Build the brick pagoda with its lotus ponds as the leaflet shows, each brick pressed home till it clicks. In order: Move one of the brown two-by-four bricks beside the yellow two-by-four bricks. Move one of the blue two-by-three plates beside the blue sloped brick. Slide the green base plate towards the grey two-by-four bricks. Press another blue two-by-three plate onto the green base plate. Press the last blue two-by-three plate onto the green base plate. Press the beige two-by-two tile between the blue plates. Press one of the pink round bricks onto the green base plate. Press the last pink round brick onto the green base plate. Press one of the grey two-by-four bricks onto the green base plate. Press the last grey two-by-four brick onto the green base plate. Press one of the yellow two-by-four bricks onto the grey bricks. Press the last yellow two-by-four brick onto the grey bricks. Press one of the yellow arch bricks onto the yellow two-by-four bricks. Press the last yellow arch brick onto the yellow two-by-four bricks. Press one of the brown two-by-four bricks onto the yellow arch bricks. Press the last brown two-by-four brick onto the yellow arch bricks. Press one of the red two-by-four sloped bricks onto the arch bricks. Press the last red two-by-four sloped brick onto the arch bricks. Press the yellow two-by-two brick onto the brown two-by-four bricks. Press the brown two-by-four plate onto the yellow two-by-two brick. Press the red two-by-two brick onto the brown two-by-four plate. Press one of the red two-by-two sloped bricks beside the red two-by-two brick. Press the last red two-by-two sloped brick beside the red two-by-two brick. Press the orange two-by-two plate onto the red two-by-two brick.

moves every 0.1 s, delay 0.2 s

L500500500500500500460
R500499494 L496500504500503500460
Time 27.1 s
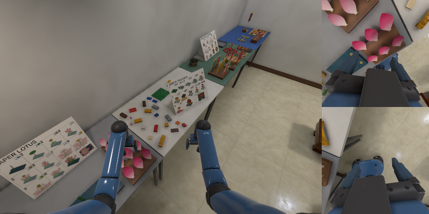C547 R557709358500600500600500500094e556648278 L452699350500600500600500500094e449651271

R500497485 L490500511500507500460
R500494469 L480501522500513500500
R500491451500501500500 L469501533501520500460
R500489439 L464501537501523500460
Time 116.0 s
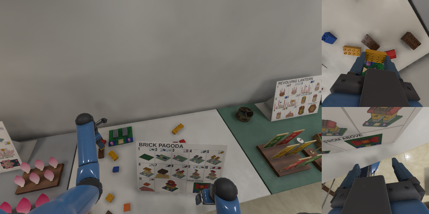C547 R557695283500600500600500497094e554645203 L411694360500600499434500575056e435646283

L523499539501524500500
L519500531501519500500
L512502519501512500500
L506504510500507500500
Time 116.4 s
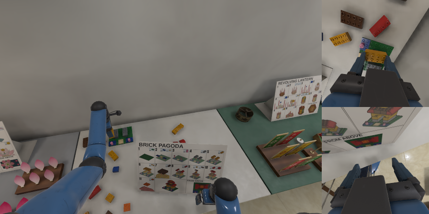C547 R557695283500600500600500497094e554645203 L422693379500600500469500595056e437636299

L502503504
hold
hold
L499507500
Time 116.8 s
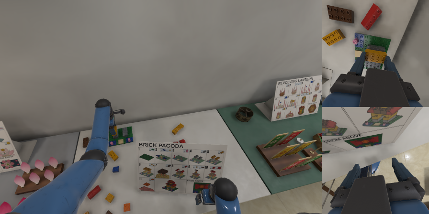C547 R557695283500600500600500497094e554645203 L425695383500600500478500598056e438632305

L499513500
L499512500
L499509500
L500512500
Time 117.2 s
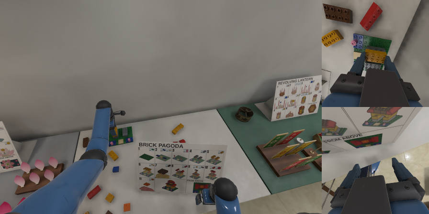C547 R557695283500600500600500497094e554645203 L424698383500600500478500598056e438632305

L500516500
L500517499
L500513499
L500507499
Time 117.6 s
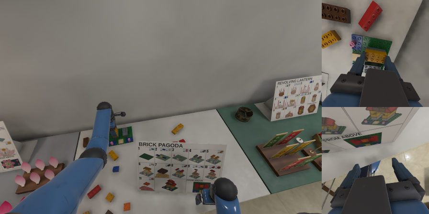C547 R557695284500600501600500497094e553645205 L424700385500600500478500598056e437631308

L500500499
L500499499
hold
hold
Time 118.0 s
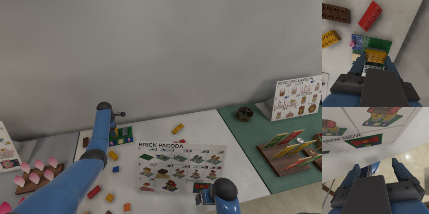C547 R557695283500600500600500497094e554645203 L424700383500600500478500598056e438631305

hold
hold
hold
L500499500500500500510
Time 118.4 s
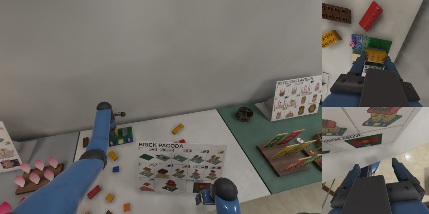C547 R557694283500600500600500497094e554645203 L424700383500600500478500597056e437632305

L500499500500500500504
hold
hold
hold
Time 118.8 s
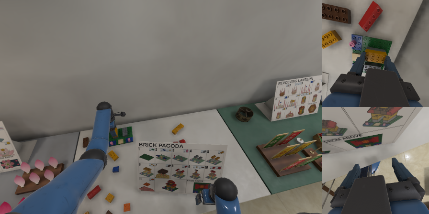C547 R557695283500600500600500497094e554645203 L424700383500600500478500597056e438631305

hold
L500496499
L500489497500499500500
L502488486500493500500
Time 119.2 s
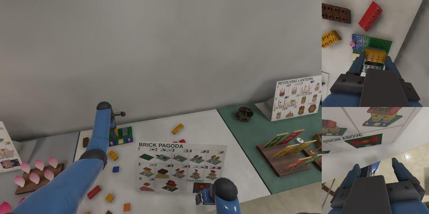C547 R557695283500600500600500497094e554645203 L424700383500600500478500597060e438631305

L504494468500485500500
L506500451500478500500
L507504440500472499500
L506506441500472499500
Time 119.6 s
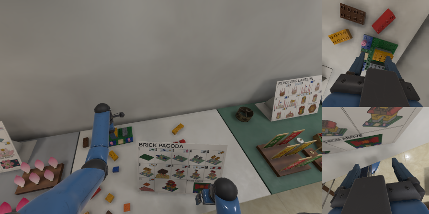C547 R557695283500600500600500497094e554645203 L425696374500600500463500593060e439638297

L505507448500476500500
L505507462499482500500
L503508477499489500500
L501506490499495500500
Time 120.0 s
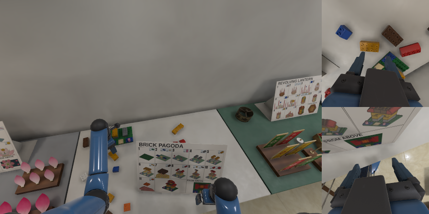C547 R557695283500600500600500497094e554645203 L428699350500600501431499572060e442650274

L501503496
hold
L500500500500500500500
hold
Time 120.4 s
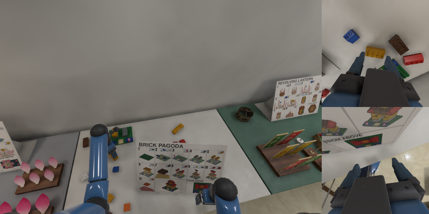C547 R557695283500600500600500497094e554645203 L428701346500600500426500567060e443652268

L500504500
L500511499
L500514499500501500500
L500513500
L500509500
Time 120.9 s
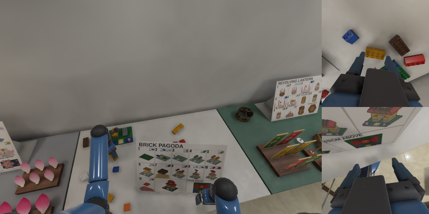C547 R557695283500600500600500497094e554645203 L428703346500600500426500567060e443652268

L500504500
hold
hold
L500501500500500500460
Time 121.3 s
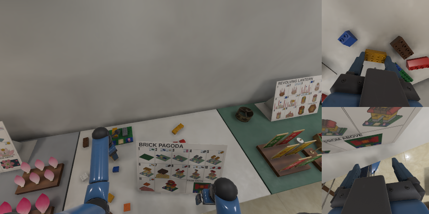C547 R557695283500600500600500497094e554645203 L428707346500600500426500567060e443652267

L500501500500500500460
L500501500500500500460
L500501500500500500460
L500500500500500500490
L500494500500500500490
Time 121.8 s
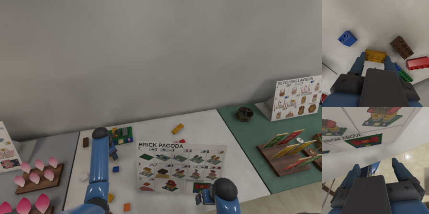C547 R557695283500600500600500497094e554645203 L428707346500600500426500567057e443652267

L501485503500501500490
L505474516500507500500
L509468530500513500500
L512474544500518500500
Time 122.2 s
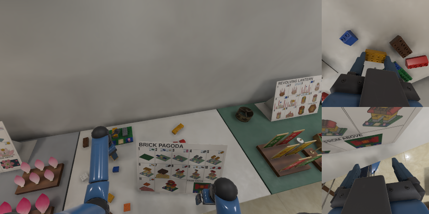C547 R557695283500600500600500497094e554645203 L428704346500600500426500568056e443652268

L514483553500522500500
L515488556500524500500
L515492555500523500500
L513498546501519500500
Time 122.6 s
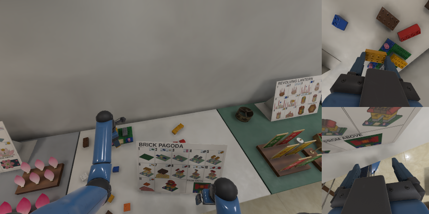C547 R557695283500600500600500497094e554645203 L433693364500600500447500585056e443645286

L510504535501515500500
L506509520501509500500
L502510508501504500500
hold
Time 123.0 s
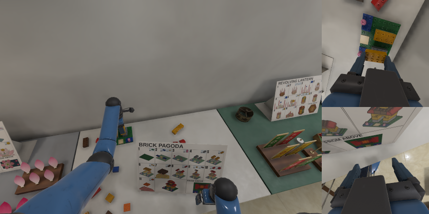C547 R557695283500600500600500497094e554645203 L439692384500600499475501597056e444632305

L499501500
hold
L500500500
L500501500
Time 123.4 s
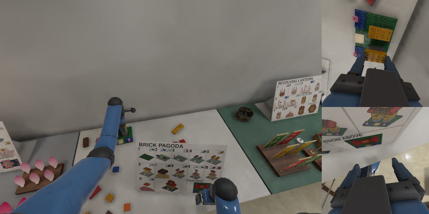C547 R557695283500600500600500497094e554645203 L440695387500600500478500598056e444631307

L500507501
L499513501
L499511501
L499509500
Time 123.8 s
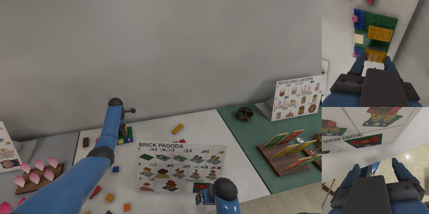C547 R557695283500600500600500497094e554645203 L440697387500600500478500598056e444630307

L500512499
L500517499
L500519499
L500518499
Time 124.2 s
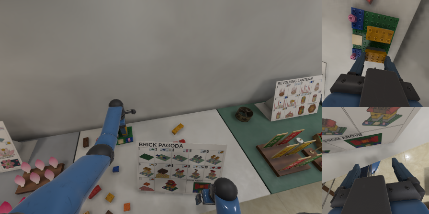C547 R557695283500600501600500497094e553645204 L439699388500600500478500598056e444629310

L500511499
L500505499
L500503499
hold
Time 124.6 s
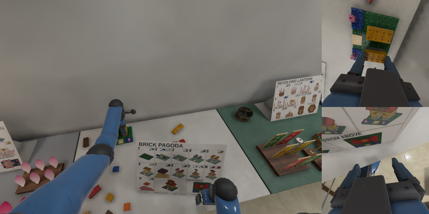C547 R557695283500600500600500497094e554645204 L439699388500600500478500598056e444628310

hold
hold
L500500499
L500497499
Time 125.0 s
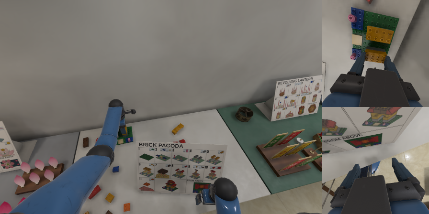C547 R557694283500600500600500497094e554645203 L439699388500600500478500598056e444629309

hold
hold
L501502499
L501505500
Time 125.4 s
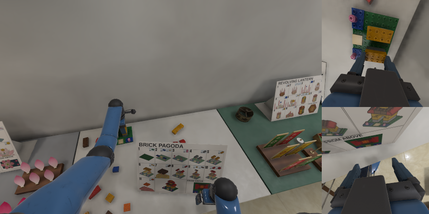C547 R557694283500600500600500497094e554645203 L440699387500600500478500598056e444630308

L500511500
L500516500
L500517500
L499513500
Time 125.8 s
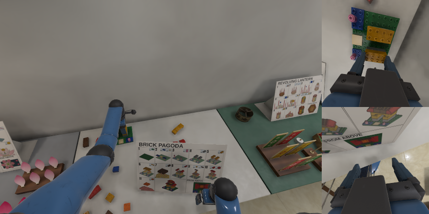C547 R557695283500600501600500497094e554645204 L440700388500600500478500598056e444629309

L499507499
L500501499
L500499499
hold
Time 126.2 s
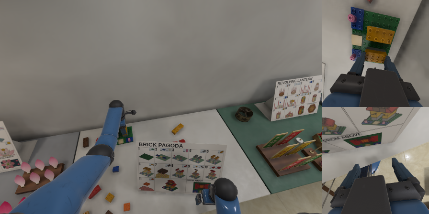C547 R557695283500600500600500497094e554645203 L440700388500600500478500598056e444629309

L500499499
hold
hold
hold
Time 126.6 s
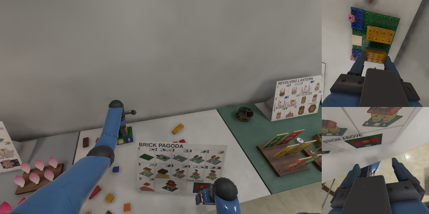C547 R557694283500600500600500497094e554645203 L440700387500600500478500598056e444630308

L500499500500500500536
L500499500
hold
hold
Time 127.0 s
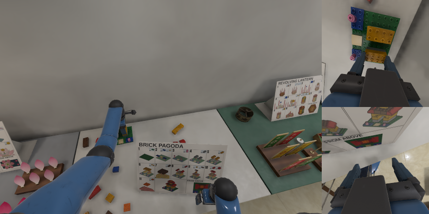C547 R557695283500600500600500497094e554645203 L440700387500600500478500598056e444630308

hold
hold
hold
hold
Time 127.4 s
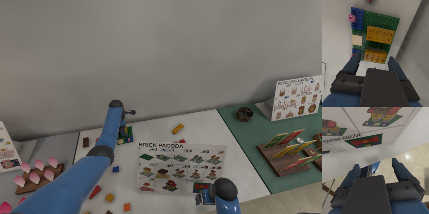C547 R557695283500600500600500497094e554645203 L440700387500600500478500598088e444629308

L500499500
L500494499
L499488498
L493487493
L488488489
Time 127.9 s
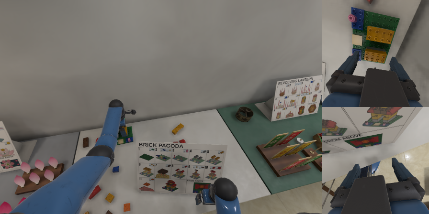C547 R557695283500600500600500497094e554645203 L440699387500600500478500598092e444630308

L489493490
L492497493
L496499496
hold
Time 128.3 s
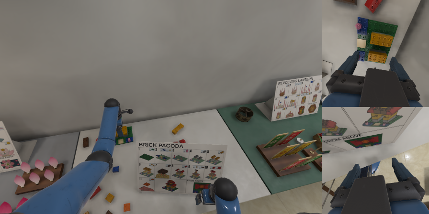C547 R557695283500600500600500497094e554645203 L436694384500600500478500598092e443633304

hold
hold
R500499500 L500499500
R500494500e500495500 L500494500e500495500
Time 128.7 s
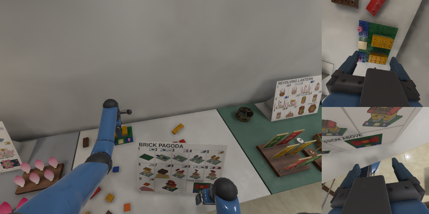C547 R557695283500600500600500497094e554645203 L435694382500600500478500598092e442634303

R500487500e500486500 L500487500e500487500
R500481499e500480500 L500481499e500481500
R500479499e500479500 L500479499e500479500
R500482500e500481500 L500482499e500481500
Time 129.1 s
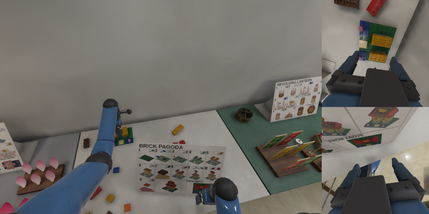C547 R557694283500600500600500497094e554646203 L435694383500600500478500598092e442635303

R500490500e500488500 L500489500e500487500
R500497500
hold
hold
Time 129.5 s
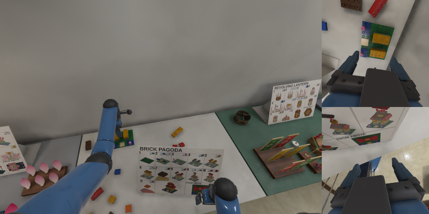C547 R557695283500600500600500497094e554645203 L435694382500600500478500598092e442634303

hold
hold
B500498496
B502492484
B504484467
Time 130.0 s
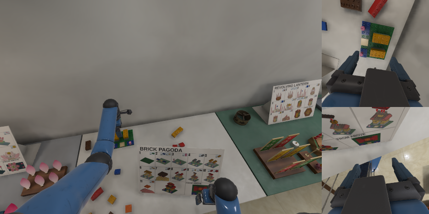C547 R557695283500600500600500497094e554645203 L435694382500600500478500598092e442634303

B506476452
B507470442
B508467436
B508468435
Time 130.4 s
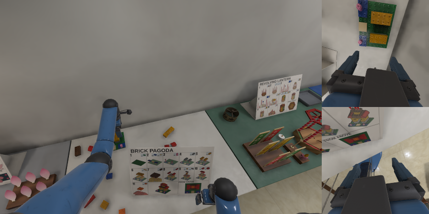C547 R558694283501600500600499497094e556645203 L436694383500600500478500598092e444634303

B507471440
B505475449
B504482463
B502490479
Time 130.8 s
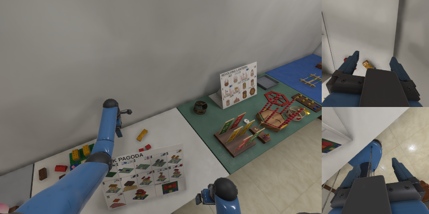C547 R556695282500600500600500497094e553645202 L434694382499600500478500598092e441634302

hold
hold
hold
hold
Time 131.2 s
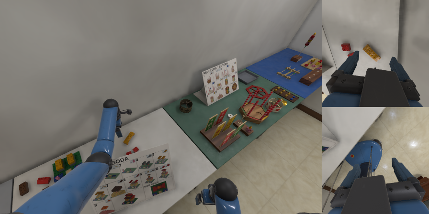C547 R556695283500600500600500497094e552645203 L434694382499600500478500598092e441634303

hold
hold
L505504500500506500500 B500500500
L508511500500513500500
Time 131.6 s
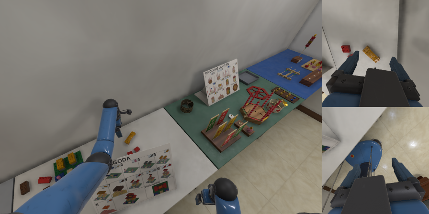C547 R557695283500600500600500497094e554645203 L435694382500600500478500598092e443634303

L514519501500524500500
L520526501500532500500
L523527501500532500500
L520524501500528500500
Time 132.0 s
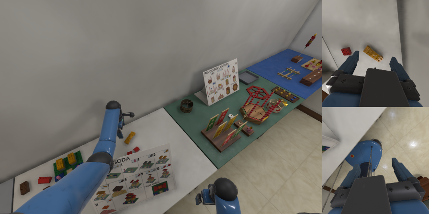C547 R557695283500600500600500497094e554645203 L439699383500600500499500600092e444634303

L513518501500520500500
L506512500500511500500
L502506499
L501502499
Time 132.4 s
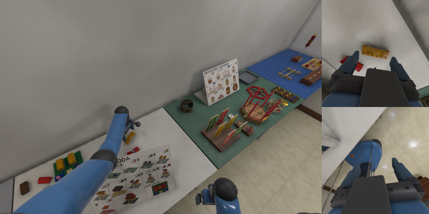C547 R557695283500600500600500497094e553645203 L446710383499600499540501592092e447632306

hold
hold
hold
hold
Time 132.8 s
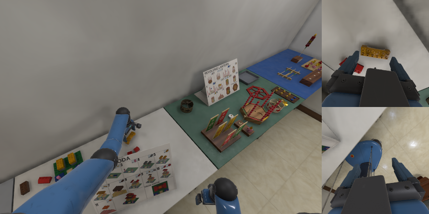C547 R557695283500600500600500497094e554645203 L448711383500600500543501590092e448632306

L499507500500501500500
L498513500
L498514500
L500511501
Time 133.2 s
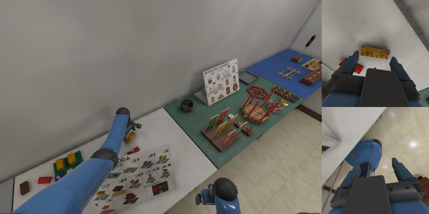C547 R557695283500600500600500497094e554645203 L447712383500600500543501590092e448631307

L500506500
L500502500
hold
hold
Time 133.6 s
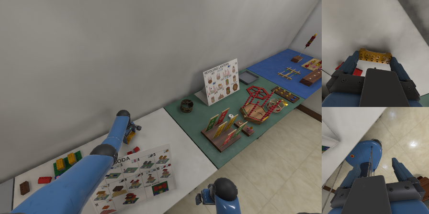C547 R557695283500600500600500497094e554645203 L447717383500600500543500590092e447629309

L500501500500500500460
L500501500500500500460
L500501499500500500460
hold
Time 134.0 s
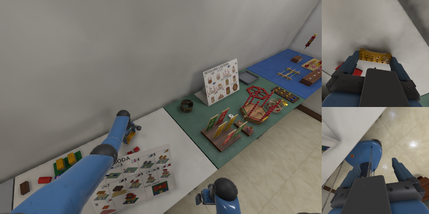C547 R557695283500600500600500497094e554645203 L447717383500600500543500590092e447629309

L500501500500500500490
L500501500500500500490
L500500500500500500490
L499492500
L496481499
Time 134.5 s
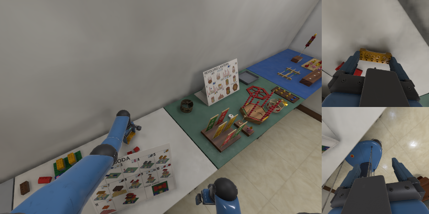C547 R557695283500600500600500497094e554645203 L447717383500600500543500590088e447629309

L484468496500502500500
L470461493500505500500
L454467489500507500500
L442478487500509500500
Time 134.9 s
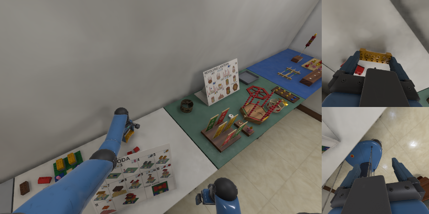C547 R557695283500600500600500497094e554645203 L444709382500600500545500589088e446633304

L437487486499509500500
L436491485499509500500
L437492481500510500500
L439492475500510501500
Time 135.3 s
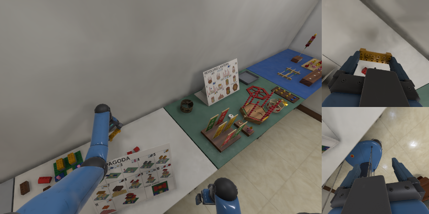C547 R557695283500600500600500497094e554645203 L421698377500600500555500583088e437636299

L442493469500510501500
L445493464500510501500
L449493460500510501500
L452493456499510500500
